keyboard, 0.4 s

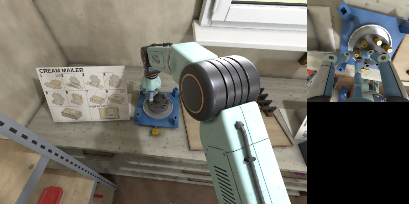R -16 591 473, -5 100 2, 91 5 -42, 20, tips 0 -18 146, 15 9 146, -15 9 146. Base. Camera 1545, 0 81 59, 100 0 0

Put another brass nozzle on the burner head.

> d76 r18 s29 z5 index 1 0 0
